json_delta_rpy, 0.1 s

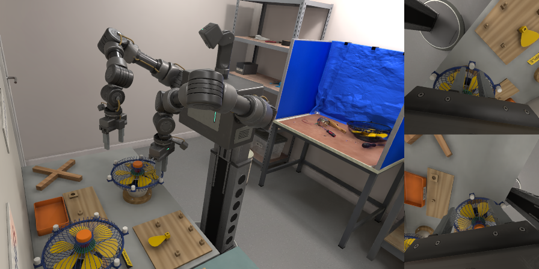R 494 -139 220, 0 0 -100, -92 -39 0, 73. L 402 79 171, 0 0 -100, 92 39 0, 28. Base. Camera 927 823 768, -63 -65 -42, -75 66 11

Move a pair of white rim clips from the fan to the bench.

{"right": {"position": {"x": -0.6, "y": 1.2, "z": -17.8}, "grip": 0.35}, "left": {"position": {"x": 0.0, "y": 0.4, "z": -7.6}}}
